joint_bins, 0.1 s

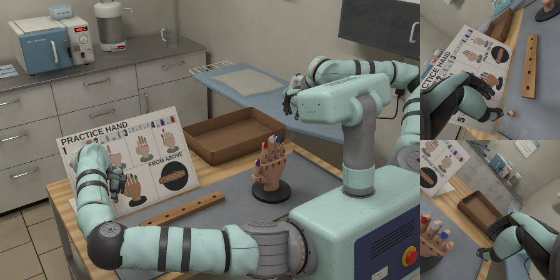R joints 126 83 -88 117 113 -89 90, 503 -215 286, 3 1 -100, 100 -3 3, 28, tips 12 19 105, 18 60 105, 3 59 105. L joints 75 85 -55 84 132 -73 -5, 574 373 166, -1 -1 -100, -77 63 0, 28, tips 12 -19 105, 17 -60 105, 4 -60 105. Torso joints 203. Base. Camera -397 649 881, 75 -45 -49, -53 -85 -3

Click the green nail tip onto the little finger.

122 139 131 121 132 133 104 89 128 128 128 128 128 128 128 128 128 125 112 131 104 138 112 97 91 128 128 128 128 128 128 128 128 128 128 128 128 128
